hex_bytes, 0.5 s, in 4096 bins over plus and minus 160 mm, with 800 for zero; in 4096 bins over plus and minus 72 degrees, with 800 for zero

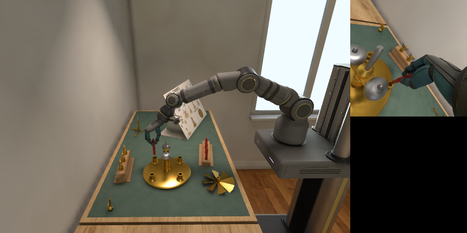R -107 484 809, 0 100 0, -97 0 -26, 4, tips 14 29 104, 20 46 105, 5 45 105. Base. Camera 1414, -1 40 92, 100 1 0

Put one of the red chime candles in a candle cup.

7EB7F78DC80A7CA801FFF800800800800800800800800800800800800
